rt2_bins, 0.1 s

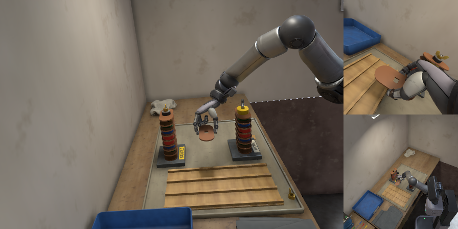R 454 -371 164, 21 35 -91, 87 -50 1, 32, tips 13 8 105, 12 69 105, 5 37 55, -8 35 49. Base. Camera 935 432 622, -38 -85 -38, -89 45 -11

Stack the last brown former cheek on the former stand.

0 115 127 141 128 128 129 202 128 128 128 128 128 128 128 128 128 128 128 128 128 128 128
